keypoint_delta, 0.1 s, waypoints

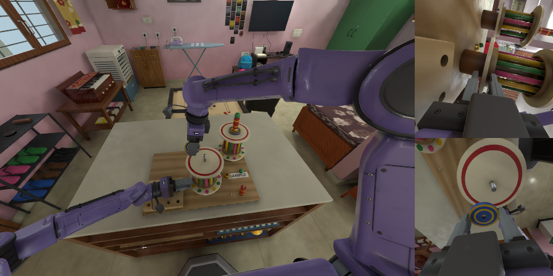R -56 380 347, -17 98 -1, 9 1 -100, 58. L -81 581 302, 95 14 29, 13 -99 4, 24. Base. Camera 661, 0 70 71, 100 0 0

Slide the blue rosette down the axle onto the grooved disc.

R538500481500501487503499507 L500500500 B500500500
